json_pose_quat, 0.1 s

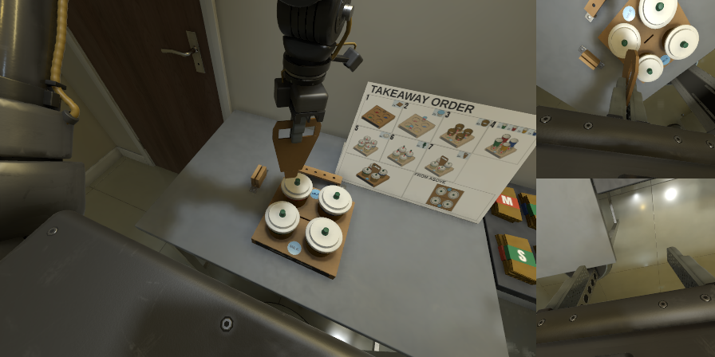R 339 -506 1060, 0 0 -100, 0 -100 0, 110. L 446 106 1087, 0 1 -100, -86 -52 0, 2. Base. Head 23 53. Camera 119 29 1379, 56 24 -80, 39 -92 0
{"right": {"position": [0.339, -0.506, 1.060], "rotation": [0.000, 1.000, 0.000, 0.000], "gripper": 0.110}, "left": {"position": [0.446, 0.106, 1.087], "rotation": [0.003, -0.871, 0.491, 0.002], "gripper": 0.002}, "base": [0.000, 0.000, 0.000], "head": [0.399, 0.919]}

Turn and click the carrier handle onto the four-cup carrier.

{"left": {"position": [0.437, 0.088, 1.088], "rotation": [0.002, -0.830, 0.557, -0.001], "gripper": 0.000}}
